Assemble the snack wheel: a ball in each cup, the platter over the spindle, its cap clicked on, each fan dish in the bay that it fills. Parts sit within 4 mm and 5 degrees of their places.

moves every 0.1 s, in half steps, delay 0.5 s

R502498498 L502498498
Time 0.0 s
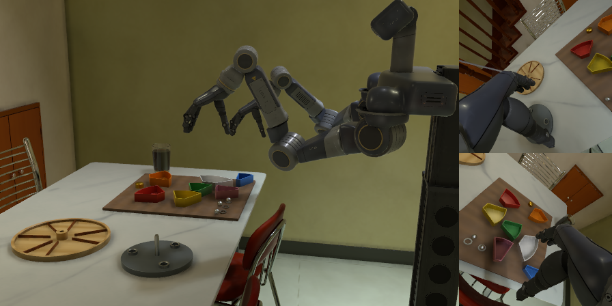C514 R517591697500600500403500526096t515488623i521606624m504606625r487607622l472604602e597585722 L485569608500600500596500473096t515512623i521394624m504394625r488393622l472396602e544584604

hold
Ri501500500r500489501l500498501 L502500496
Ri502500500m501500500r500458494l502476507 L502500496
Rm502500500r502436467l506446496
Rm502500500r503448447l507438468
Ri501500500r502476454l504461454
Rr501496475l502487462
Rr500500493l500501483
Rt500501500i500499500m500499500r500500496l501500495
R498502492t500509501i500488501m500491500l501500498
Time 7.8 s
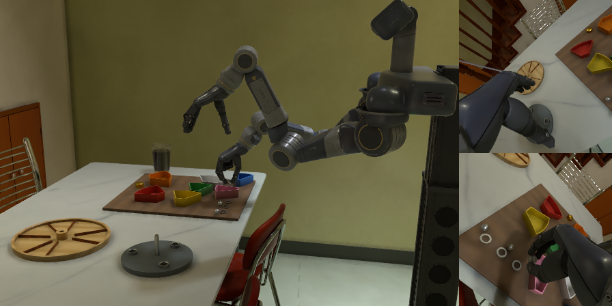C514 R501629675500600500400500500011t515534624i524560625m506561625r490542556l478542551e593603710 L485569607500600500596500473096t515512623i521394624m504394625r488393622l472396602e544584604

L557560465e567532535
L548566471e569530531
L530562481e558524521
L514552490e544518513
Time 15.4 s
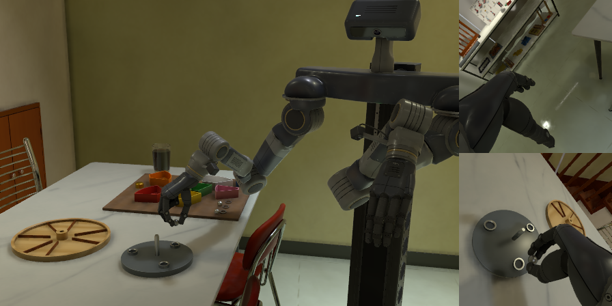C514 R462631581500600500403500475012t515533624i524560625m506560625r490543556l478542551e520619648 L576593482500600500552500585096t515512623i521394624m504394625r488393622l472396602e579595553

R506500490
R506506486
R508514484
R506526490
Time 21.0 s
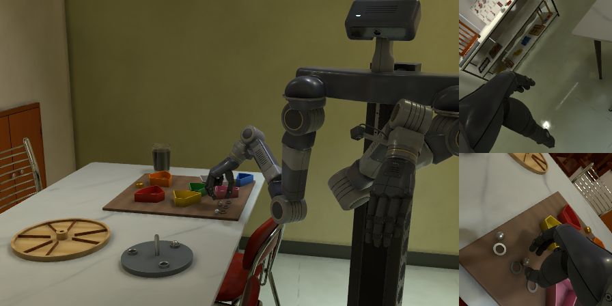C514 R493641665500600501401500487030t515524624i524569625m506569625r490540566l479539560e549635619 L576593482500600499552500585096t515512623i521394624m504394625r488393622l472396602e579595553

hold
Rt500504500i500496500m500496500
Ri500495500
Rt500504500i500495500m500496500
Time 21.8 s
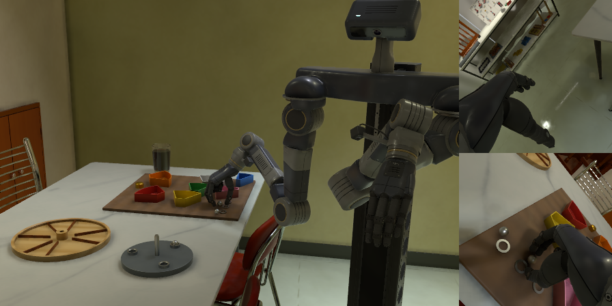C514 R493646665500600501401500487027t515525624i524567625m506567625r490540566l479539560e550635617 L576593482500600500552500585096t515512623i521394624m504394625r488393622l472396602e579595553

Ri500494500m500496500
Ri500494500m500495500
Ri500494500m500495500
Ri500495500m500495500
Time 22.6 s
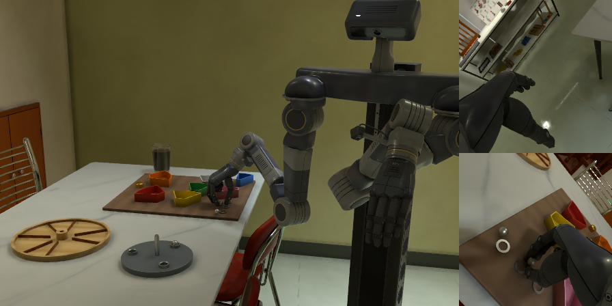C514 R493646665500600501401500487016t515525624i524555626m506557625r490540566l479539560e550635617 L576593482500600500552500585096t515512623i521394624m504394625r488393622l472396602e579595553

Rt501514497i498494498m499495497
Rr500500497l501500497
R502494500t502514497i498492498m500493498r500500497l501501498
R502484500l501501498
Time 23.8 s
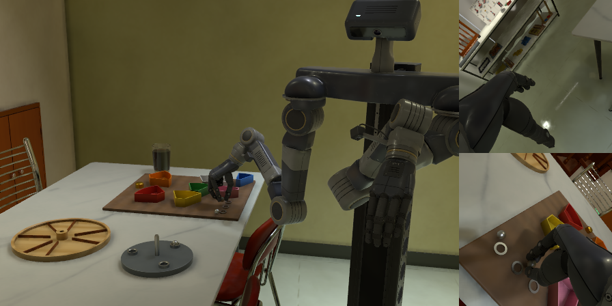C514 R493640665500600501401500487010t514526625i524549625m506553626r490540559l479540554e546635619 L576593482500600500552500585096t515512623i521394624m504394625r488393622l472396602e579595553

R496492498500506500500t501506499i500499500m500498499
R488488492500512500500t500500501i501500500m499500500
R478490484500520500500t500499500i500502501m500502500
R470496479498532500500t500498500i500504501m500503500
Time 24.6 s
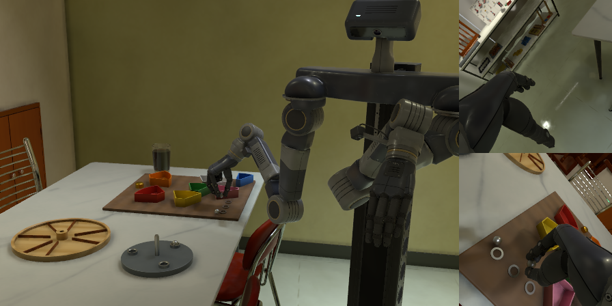C514 R491637664500600501400501494012t514524625i524550626m506554626r490541557l478541552e546635619 L576592482500600499552500585096t515512623i521394624m504394625r488393622l472396602e579595553

R506498476500554502500t500504500i500509499m500505500r500497504l500500504
R518498478500554502500t500505500r500498503l500500502
R532498481500552502500t500504500r500499503l500500502
R542500485500550500500
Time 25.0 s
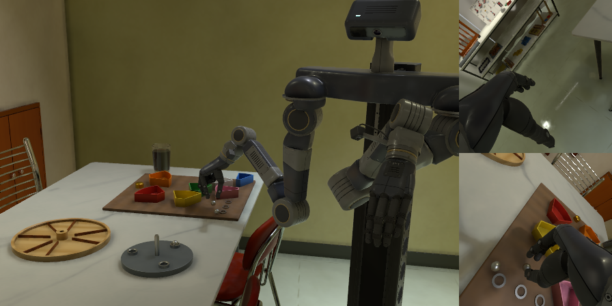C514 R483637658501600500404501527024t514520625i524558627m506562626r490541558l478541552e553635615 L576593482500600500552500585096t515512623i521394624m504394625r488393622l472396602e579595553

R546502489500546500500l500500502
R544506491498538500500r500501501
R536510495498526500500r500501501
R524512498500514500500r500501501l501500501
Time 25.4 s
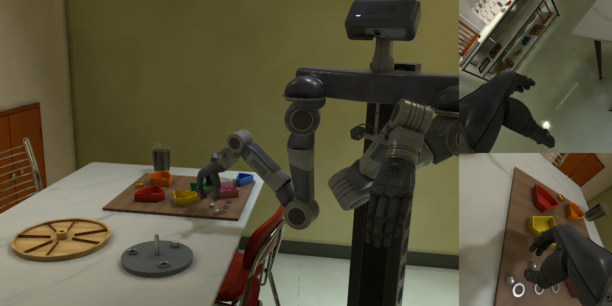C514 R485637653500600500423500563031t515523624i524569626m506569625r490539563l478539557e561635614 L576593482500600499552500585096t515512623i521394624m504394625r488393622l472396602e579595553

R512508498500506498500r500501501
hold
hold
hold
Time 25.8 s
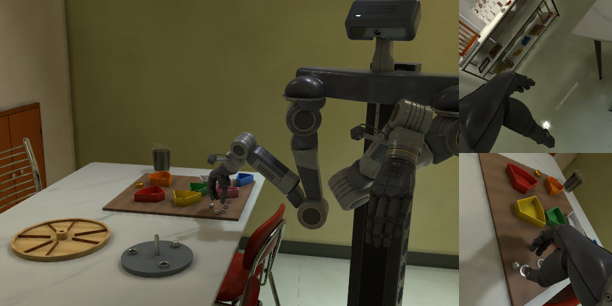C514 R494638650500600500446500584030t515524625i524569625m506569625r490539565l478539559e570634614 L576593482500600500552500585096t515512623i521394624m504394625r488393622l472396602e579595553

R502498502
R502502502
R502508502500500502500
R502516500
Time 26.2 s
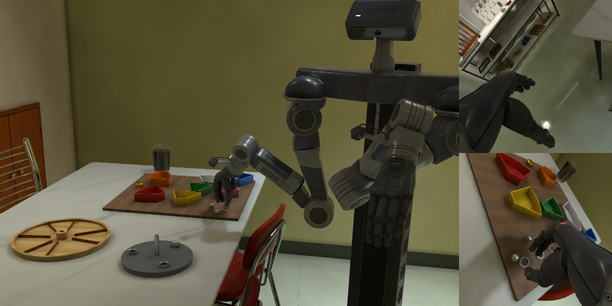C514 R496639649500600500450500587030t515524625i524569625m506569625r490540566l479539560e571634614 L576593482500600500552500585096t515512623i521394624m504394625r488393622l472396602e579595553

R502526500
R502528500
R502520502
R502510502
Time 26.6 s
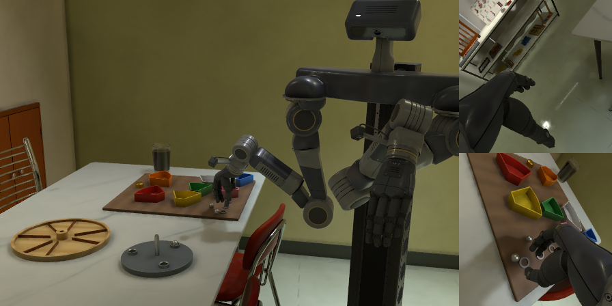C514 R496640650500600500450500587030t515524625i524569625m506569625r490540566l479539560e572634614 L576593482500600500552500585096t515512623i521394624m504394625r488393622l472396602e579595553

hold
R502500500
hold
hold
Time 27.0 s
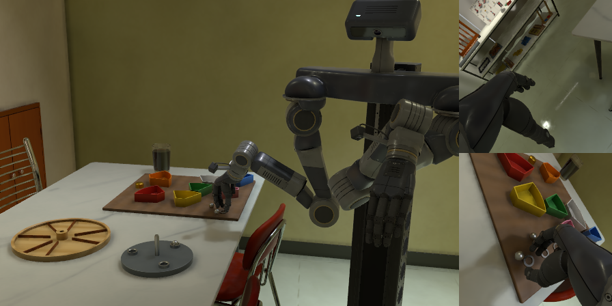C514 R496646649500600500450500587030t515524625i524569625m506569625r490540566l479539560e577633614 L576593482500600500552500585096t515512623i521394624m504394625r488393622l472396602e579595553

Rt500505500i500495500m500495500
hold
Rt500505500i500495500m500495500
Rt500505500i500495500m500494500
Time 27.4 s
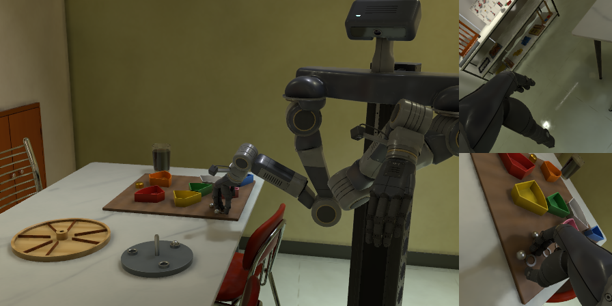C514 R496646650500600500450500587030t515524625i524569625m506569625r490540566l479539560e577632614 L576593482500600500552500585096t515512623i521394624m504394625r488393622l472396602e579595553

Rt500504500i500495500m500495500
Rt500505500i500495500m500497500
Rt500505500i500494500m500500499
Rt500505500i500495500
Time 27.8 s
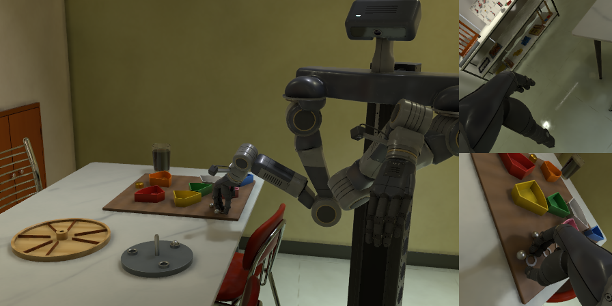C514 R496646650500600500450500587021t515528625i524565625m506565626r490540566l479539560e577632614 L576593482500600500552500585096t515512623i521394624m504394625r488393622l472396602e579595553

Rt500506500i500494500
Rt500506500i500493500
Rt500507499
Ri499495498m500497499
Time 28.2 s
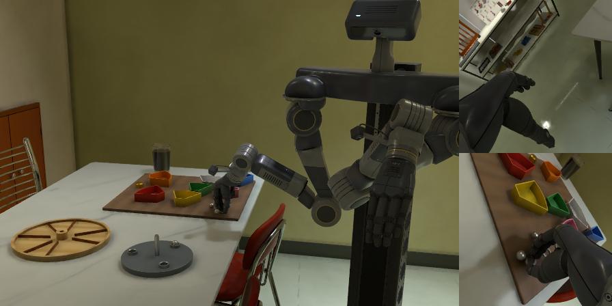C514 R496646650500600500450500587013t515533625i524560626m506562626r490540566l479539560e577632614 L576593482500600500552500585096t515512623i521394624m504394625r488393622l472396602e579595553

Rt500509497i498494497m500494499r500500499l500500499
Rt501513495i498492497m500492498r500500497l500500497
R502498500t501514495
R502492500r500500497
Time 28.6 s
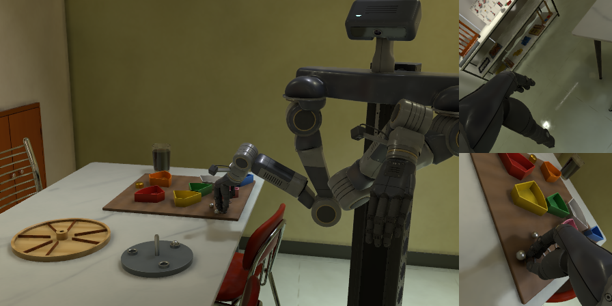C514 R496646650500600500450500587006t515538625i525555627m506563625r490540566l479539560e577632614 L577593482500600500552500585096t515512623i521394624m504394625r488393622l472396602e579595553

R502480500i497492497r500500497l501500498
R502466500l501501498
R504466502i498494498r500500497l501501498
R502474502r499500497l500500498
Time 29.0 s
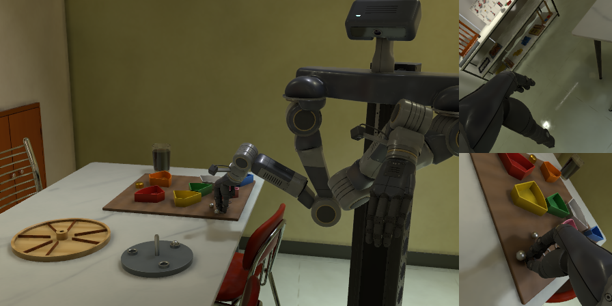C514 R496646650500600500450500587005t515538625i525554626m507562626r490540564l479539558e577633614 L576593482500600500552500585096t515512623i521394624m504394625r488393622l472396602e579595553

R502484502l500500498
Rt502507497r500501497l500500498
Rr500501498l500501498
Rt502504499i499496498m500499500r500501498l500501498
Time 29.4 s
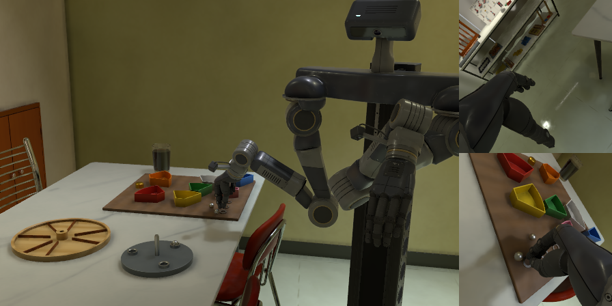C514 R496641649500600500450500587000t514546623i524551625m506556624r491540561l479540555e573634614 L576593482500600500552500585096t515512623i521394624m504394625r488393622l472396602e579595553

Rt501500501i499498499m500501501r499502499l500501499
R502500500500502500500t501498501i499500500m500502501r500501501l500501500
R502500500500506500500t501491501i500507501m500506501r500500503l500500503
R500502500500510500500t501483501i501515501m500510501r500498507l501497504
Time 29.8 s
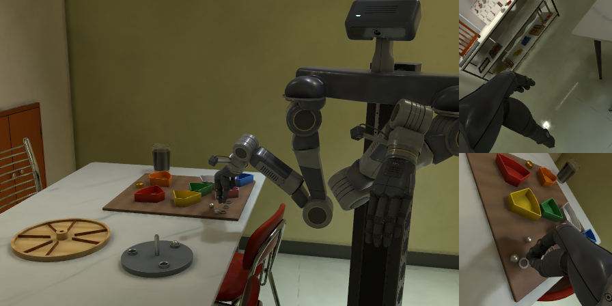C514 R496639650500600500450500587000t514546623i524551626m506556624r490541558l479540553e571634614 L576593482500600500552500585096t515512623i521394624m504394625r488393622l472396602e579595553

R500504500500514500500t501482501i502518501m500511501r500499505l500498504
R502504500500516500500i500512499m500507500
R502502500500512500500r500500502l500500502
R502500500500506500500r500500502
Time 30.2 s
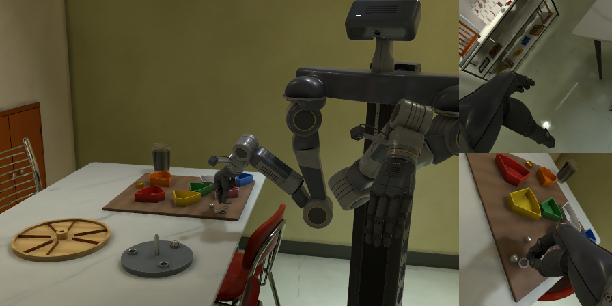C514 R496639650500600500451500587000t514544624i524552626m506557625r490542557l478542552e570634615 L576593482500600500552500585096t515512623i521394624m504394625r488393622l472396602e579595553

Rr500500502l501500502
Rr500500502
Rr500500502l500500502
hold
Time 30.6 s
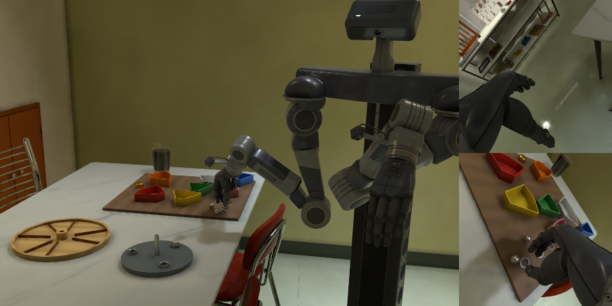C514 R495640649500600500460500592027t515526625i525568626m506568626r490541563l478539556e569634615 L576593482500600500552500585096t515512623i521394624m504394625r488393622l472396602e579595553

R502502502l500500501
R504508502
R504516500
R504524500
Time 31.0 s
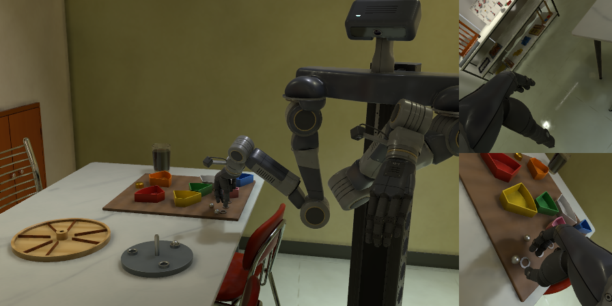C514 R495640649500600500462500592029t515525625i524568625m506569625r490540565l479539558e568634615 L576593482500600500552500585096t515512623i521394624m504394625r488393622l472396602e579595553

R502526500
R502520502
R502510502
hold
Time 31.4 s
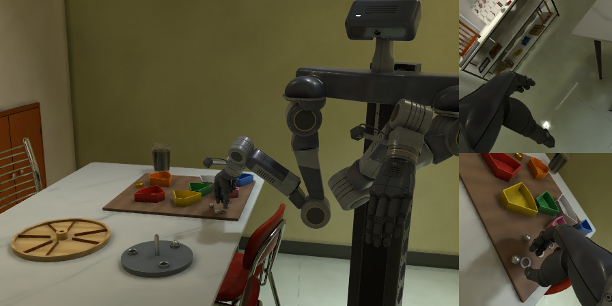C514 R496641649500600500462500592029t515525625i524568625m506569625r490540566l478539559e570634615 L576593482500600500552500585096t515512623i521394624m504394625r488393622l472396602e579595553

R502500500
hold
hold
Rt500506500i500495500m500495500
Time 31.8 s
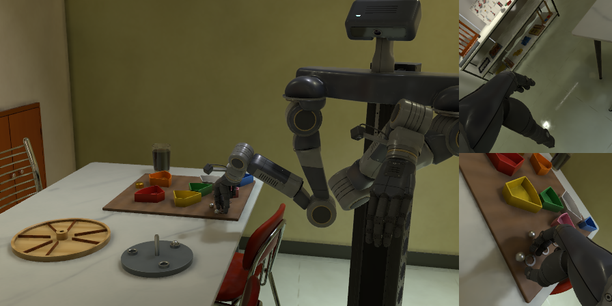C514 R496646649500600500462500592029t515525625i524568625m506569625r490540566l478539559e574633615 L576593482500600500552500585096t515512623i521394624m504394625r488393622l472396602e579595553

hold
Rt500506500i500495500m500495500
Rt500505500i500495500m500495500
Rt500505500i500495500m500499500
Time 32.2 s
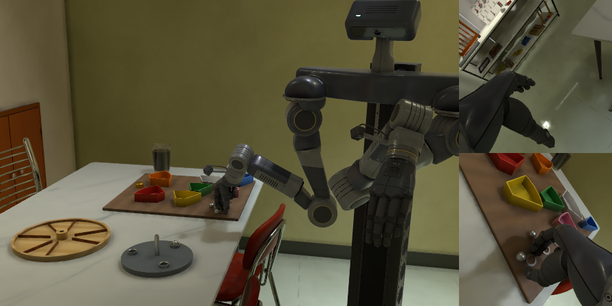C514 R496646649500600500462500592029t515525625i524568625m506569625r490540566l478539559e574633615 L576593482500600500552500585096t515512623i521394624m504394625r488393622l472396602e579595553

Rt500505500i500495500
R502500500498500500500t500506500i500495500
Rt500506500i500494500
Rt500507500i499494500
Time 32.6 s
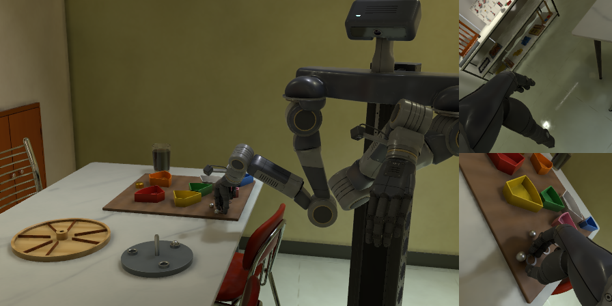C514 R496646649500600500462500592018t515531625i524563625m506564626r490540566l478539559e574633615 L576593482500600500552500585096t515512623i521394624m504394625r488393622l472396602e579595553

Rt500507499i499493499
Rt500508497i499496498m500497499
Rt501510496i499494497m500495498r500500498l501500499
Rt501514495i498493497m500493498r500500497l501500497
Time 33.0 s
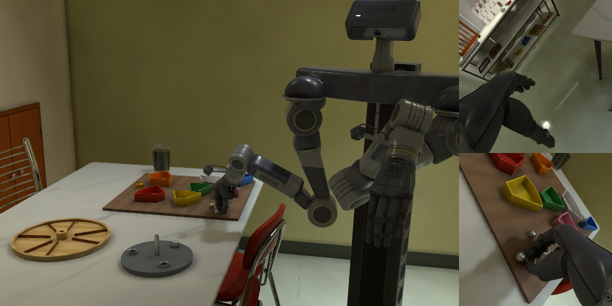C514 R496646649500600500462500592011t515535625i524558626m506564626r490540566l478539559e574633615 L576593482500600500552500585096t515512623i521394624m504394625r488393622l472396602e579595553

hold
R502498500r500500497
R504492500r500500497l501500498
R504480502
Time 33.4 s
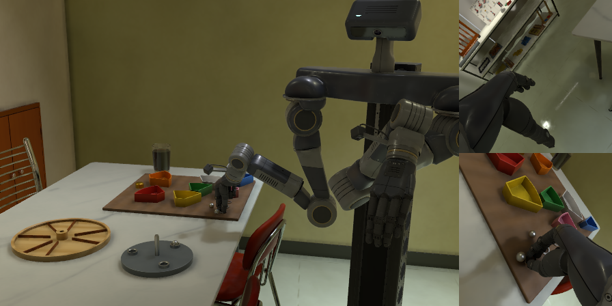C514 R496646649500600499462500592006t515539625i524556626m506564625r490540566l478539559e574633615 L576593482500600500552500585096t515512623i521394624m504394625r488393622l472396602e579595553

R502464502r500500497l500500498
R502464500i499494498r500500497l500500498
R502476500l500500498
R502486502r500501497l500501498
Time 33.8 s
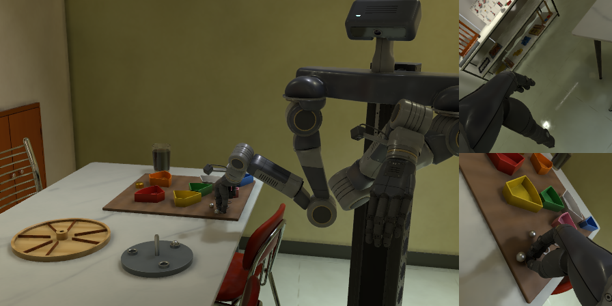C514 R496646649500600499462501592005t515540625i525556626m507564626r490540563l479539556e573634615 L576593482500600500552500585096t515512623i521394624m504394625r488393622l472396602e579595553

Rm499498499
Rl500501499
Rt501503499i499496499m500499500r499501498l500501498
Rt501499501i499498500m500502501r499502499l500501499
